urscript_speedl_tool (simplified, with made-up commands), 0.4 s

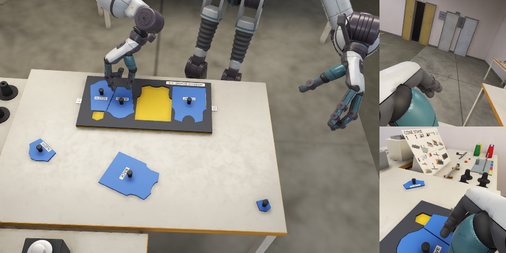R -177 1020 900, 6 88 -48, -99 -1 -14, 16, tips 21 32 153, 23 84 155, 9 54 93. L 416 772 646, -67 66 -33, -37 10 93, 119, tips 21 13 152, 30 -130 154, 6 -130 154. Camera 1089, 6 81 58, 100 -7 0

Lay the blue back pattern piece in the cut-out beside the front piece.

right: speedl(in_tool([0.143, -0.013, 0.021, -0.08, 0.03, 0.14]), a=5)
right: rq_move(220)
right: set_thumb([0.000, 0.000, 0.000])
right: set_index([0.000, 0.000, 0.000])
right: set_middle([0.000, 0.000, 0.000])
left: speedl(in_tool([0.000, 0.000, 0.000, 0.00, 0.00, 0.00]), a=5)
left: rq_move(0)
left: set_thumb([0.000, 0.000, 0.000])
left: set_index([0.000, 0.000, 0.000])
left: set_middle([0.000, 0.000, 0.000])
